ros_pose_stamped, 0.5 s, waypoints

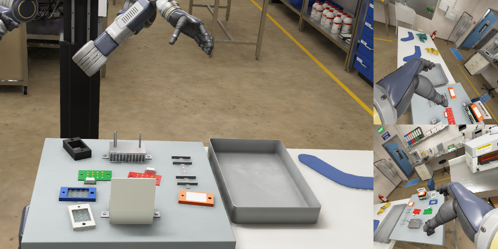R 455 -205 368, 23 83 -50, 97 -24 5, 96, tips 15 -12 123, 21 106 124, 4 106 125, -13 107 122, -28 104 102. L 452 334 346, 85 -12 -50, -11 -99 5, 96, tips 15 12 123, 21 -106 124, 4 -106 125, -13 -107 122, -28 -104 102. Base. Camera 2009 5 815, -89 19 -42, 17 98 10
right_pose: {position: {x: 0.4555, y: -0.2048, z: 0.3677}, orientation: {x: -0.677, y: -0.542, z: -0.404, w: 0.290}}
right_gripper: {position: 0.0960}
right_thumb: {thumb_x: 0.0149, thumb_y: -0.0120, thumb_z: 0.1231}
right_index: {index_x: 0.0211, index_y: 0.1056, index_z: 0.1243}
right_middle: {middle_x: 0.0039, middle_y: 0.1063, middle_z: 0.1253}
right_ring: {ring_x: -0.0126, ring_y: 0.1067, ring_z: 0.1216}
right_little: {little_x: -0.0282, little_y: 0.1043, little_z: 0.1022}
left_pose: {position: {x: 0.4518, y: 0.3336, z: 0.3457}, orientation: {x: 0.867, y: -0.034, z: 0.495, w: 0.051}}
left_gripper: {position: 0.0960}
left_thumb: {thumb_x: 0.0150, thumb_y: 0.0119, thumb_z: 0.1231}
left_index: {index_x: 0.0211, index_y: -0.1056, index_z: 0.1242}
left_middle: {middle_x: 0.0039, middle_y: -0.1062, middle_z: 0.1253}
left_ring: {ring_x: -0.0126, ring_y: -0.1069, ring_z: 0.1215}
left_little: {little_x: -0.0281, little_y: -0.1044, little_z: 0.1022}
base: {forward: 0.0000, left: 0.0000, turn_left: 0.000}

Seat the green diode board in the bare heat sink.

right_pose: {position: {x: 0.4512, y: -0.2061, z: 0.3697}, orientation: {x: -0.677, y: -0.542, z: -0.404, w: 0.290}}
left_pose: {position: {x: 0.4475, y: 0.3323, z: 0.3477}, orientation: {x: 0.867, y: -0.034, z: 0.495, w: 0.051}}
base: {forward: 0.0193, left: 0.0129, turn_left: 0.057}
